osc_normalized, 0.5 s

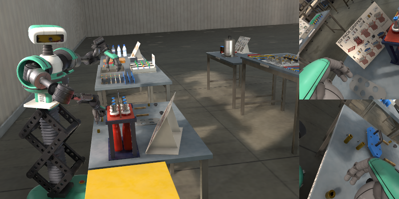R 302 51 87, 1 -1 -100, -5 100 -1, 38, tips 15 20 124, 24 73 125, 6 74 125, -10 40 66, -22 39 60. L 398 197 419, 0 0 -100, -97 26 0, 58, tips 15 -10 124, 23 -83 126, 7 -83 125, -10 -41 66, -22 -39 59. Base. Camera 1014 -1834 799, -17 94 -28, 99 16 -5

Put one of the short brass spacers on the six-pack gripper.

[-0.031, 0.005, -0.408, -0.004, 0.006, 0.000, 0.20, 0.000, 0.000, 0.000, 0.000, 0.000, 0.000, 0.000, 0.000, 0.000, 0.000, 0.000, 0.000, 0.000, 0.000, 0.000, 0.000, 0.000, 0.000, 0.000, 0.000, 0.000, -0.21, 0.000, 0.000, 0.000, 0.000, 0.000, 0.000, 0.000, 0.000, 0.000, 0.000, 0.000, 0.000, 0.000, 0.000, 0.000, 0.000, 0.000, 0.000]
